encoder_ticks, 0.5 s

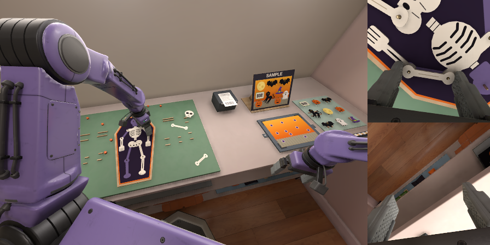R joints 162 24 -3 127 -25 -44 31, 399 -304 898, 0 0 -100, 0 100 0, 94. L joints 139 9 -10 106 10 -38 -32, 480 341 837, 0 0 -100, 49 87 0, 72. Torso joints 697. Base. Head 16 50. Camera 124 22 1409, 61 18 -77, 28 -96 0
3889,2317,2019,3492,1765,1543,2403,94,3634,2147,1936,3251,2156,1613,1682,72,697,0,0,2048,2235,2620

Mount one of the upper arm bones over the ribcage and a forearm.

3888,2317,2019,3492,1765,1543,2404,94,3623,2148,1938,3247,2154,1623,1680,63,697,0,0,2048,2235,2620
